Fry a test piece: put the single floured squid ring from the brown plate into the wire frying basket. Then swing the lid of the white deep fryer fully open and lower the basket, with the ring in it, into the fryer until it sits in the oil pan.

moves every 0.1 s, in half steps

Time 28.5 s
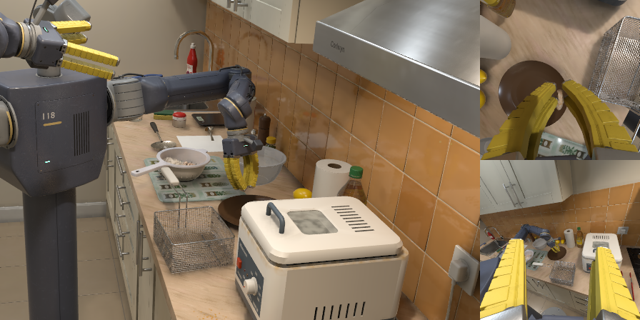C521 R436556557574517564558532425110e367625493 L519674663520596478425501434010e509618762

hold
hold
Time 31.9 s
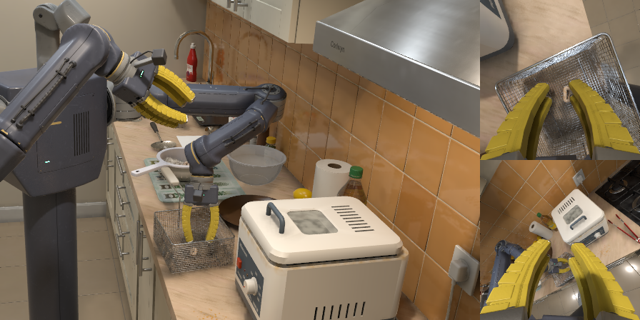C521 R480587558577558528479563425034e387610499 L490693617504594467400501493033e534617707

R565550504510526527500 L514404486484490501500e492460536
R565552504510526527500 L519404481480488501500e490466540
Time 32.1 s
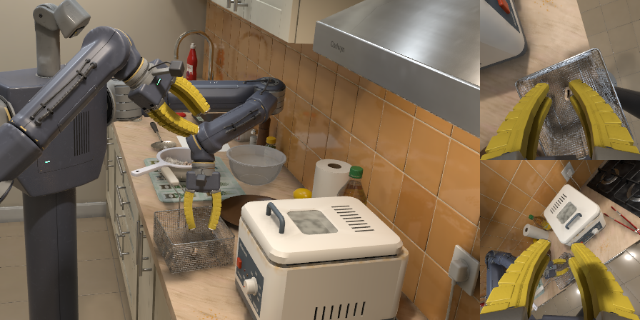C521 R488592559573564523466563431034e393608502 L491682615505592462401501489032e533613710

R567554503508526527500 L525406478478486500500e488472540
R571558503508524527500 L535414478473486496500e489482544
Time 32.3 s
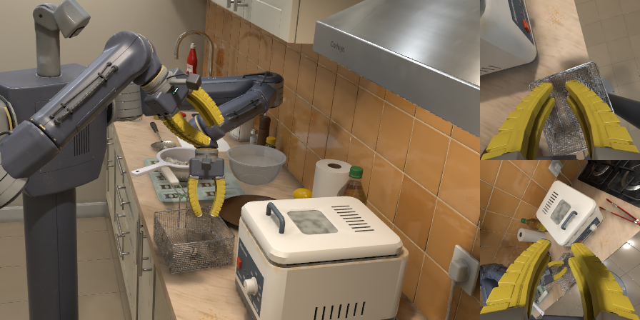C521 R495598559568571519453562437034e399606505 L494672613507589455401500484013e532610714

R570560505510524527500 L543426479471484495500e487494547
R572564507510526527500 L550440482471482495500e487504547
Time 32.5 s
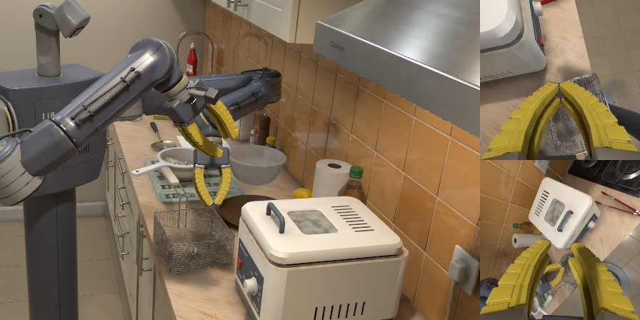C521 R503605559562577516442559444034e406606510 L498664611512583446402500478000e531609719

R574568506508526527500 L552452485470484493500
R574572506508524527500 L553458487470484489500
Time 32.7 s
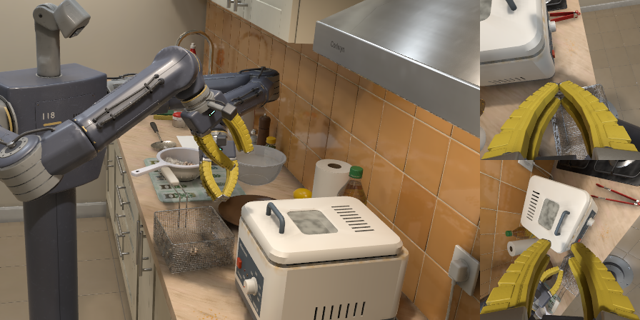C521 R511612560555583513431554452034e413605515 L504658609517577438404499472000e529610724

R572572507508524527500 L551462488470482489500
R570568505508524525500 L545468489474484490500
